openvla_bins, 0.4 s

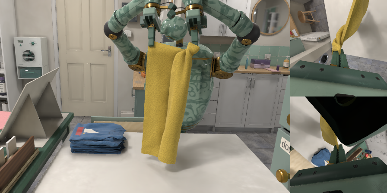R 25 -200 950, -3 98 -21, -24 -21 -95, 3. L 179 -176 899, -1 98 -20, 28 19 94, 3. Base. Camera 1346, 3 -96 -26

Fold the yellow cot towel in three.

128 128 128 128 128 128 0 128 128 128 128 128 128 0 128 128 128
